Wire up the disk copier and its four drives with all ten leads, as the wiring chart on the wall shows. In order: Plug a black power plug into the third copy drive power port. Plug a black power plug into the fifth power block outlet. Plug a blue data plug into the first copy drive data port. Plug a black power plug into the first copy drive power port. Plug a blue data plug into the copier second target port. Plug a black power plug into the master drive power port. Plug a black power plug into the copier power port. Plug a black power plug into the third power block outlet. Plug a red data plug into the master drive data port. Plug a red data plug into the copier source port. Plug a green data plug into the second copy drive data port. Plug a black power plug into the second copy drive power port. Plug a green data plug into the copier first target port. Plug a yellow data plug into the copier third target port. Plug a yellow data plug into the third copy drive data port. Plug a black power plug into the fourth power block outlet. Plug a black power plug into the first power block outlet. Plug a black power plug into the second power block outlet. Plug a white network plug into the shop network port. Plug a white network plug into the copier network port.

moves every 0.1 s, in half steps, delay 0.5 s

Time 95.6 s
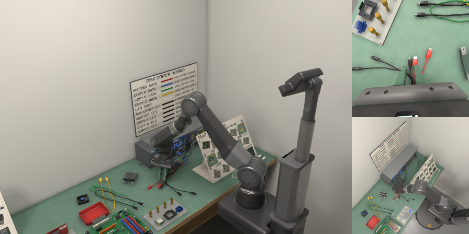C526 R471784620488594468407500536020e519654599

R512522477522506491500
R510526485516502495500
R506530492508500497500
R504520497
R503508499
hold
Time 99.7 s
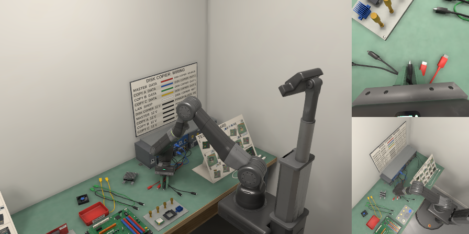C526 R474795616494594466402500518018e513661600

R510428516500516500500
R520408531502528501500
R527410548500538500500
R532426568500546500500
R537450585501552498500
R542470594501554498500
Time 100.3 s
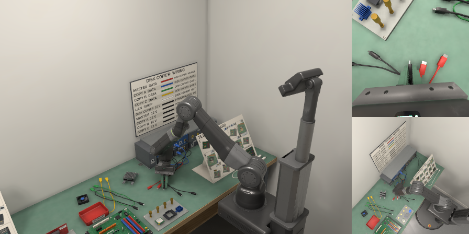C526 R475787617491594466403500524010e518655599

R541480600500552500500
R543484601500552500500
R545486600502554501500
R549488597502554501500
R552488596500552500500
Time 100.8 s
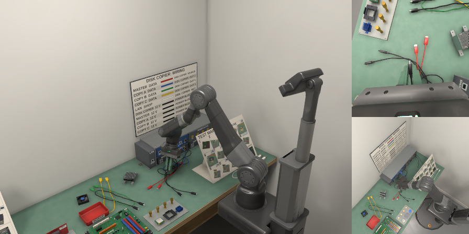C526 R484770637478594474423500564010e534645603

R557492595500552500500
R561496592501554498500
R563498591503554499500
R567498588503552499500
R570500588500552500500
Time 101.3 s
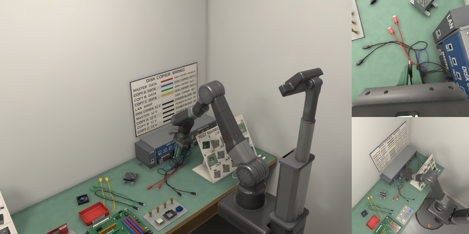C526 R497767665468594487464500593010e544645613

R570500588500552500500
R571500588503552499500
R572500587503550499500
R576502584500548500500
R578502585500548500500
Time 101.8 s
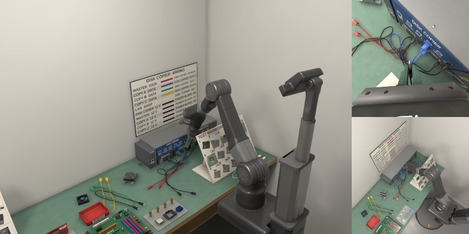C526 R515767690466594504514500599010e553647622

R579502583501546498500
R573504580503542499500
R547512576503530499500
R517520567500518500500
R501518541500510500500
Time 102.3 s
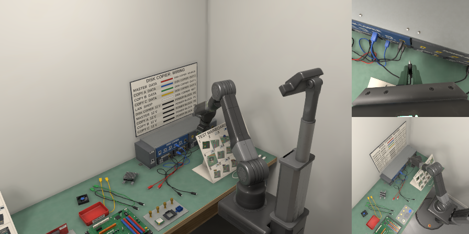C526 R534767712471594518554501584010e561652632

R497510514
R496500500
hold
hold
hold
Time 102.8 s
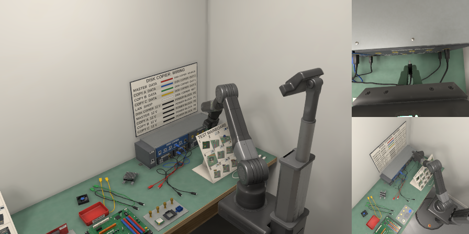C526 R547772733478594525576501565010e564662642

hold
hold
R498498495
hold
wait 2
R495498502
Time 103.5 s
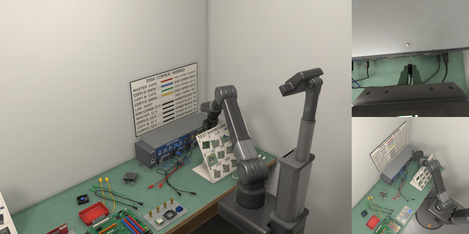C526 R546772733478594526576500565010e564662642

R490498506503498499500
R489498508
R489498508
R487498511
R486498513
R484496514
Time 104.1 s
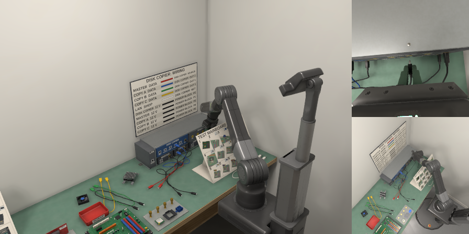C526 R545772734478594526576500565010e563663642

R483498516
R484498514
hold
R488496510
hold
